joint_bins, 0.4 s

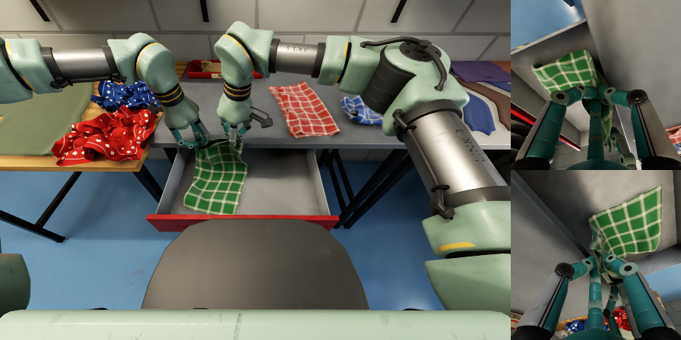R joints 99 7 -92 84 -114 98 111, 517 63 823, 7 14 -99, -45 89 9, 0, tips 0 -5 147, 9 7 149, -6 2 149. L joints 107 39 -109 99 -99 84 42, 520 173 804, 4 -17 -98, 98 18 1, 3, tips 0 12 144, 7 -3 143, -8 -5 143. Torso joints 174. Base. Head 0 52. Camera 102 2 1203, 62 0 -79, 0 -100 0

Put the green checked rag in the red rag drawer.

125 129 129 131 129 127 131 85 128 128 128 128 128 128 128 128 128 127 131 128 134 125 125 133 37 128 128 128 128 128 128 128 128 128 128 128 128 128 128 128
